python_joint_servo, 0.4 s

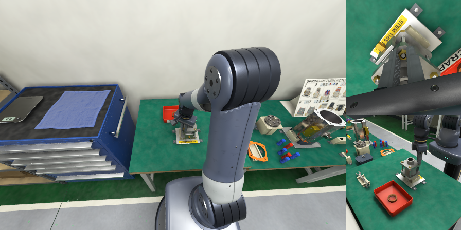R joints -10 28 106 0 46 -137, 423 64 143, 0 0 -100, 54 84 0, 13. Torso joints 532. Base. Head -3 50. Camera 18 150 753, 64 -3 -77, -5 -100 0
arm.servo_j([-0.172, 0.497, 1.842, 0.001, 0.800, -2.396])
arm.gripper.move(0.013)
torso.move(0.532)
base.move(0.000, 0.000, 0.000)
head.move(-0.052, 0.872)

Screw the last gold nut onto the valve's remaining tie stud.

arm.servo_j([-0.172, 0.498, 1.841, -0.001, 0.800, -1.782])
arm.gripper.move(0.010)
head.move(-0.050, 0.870)
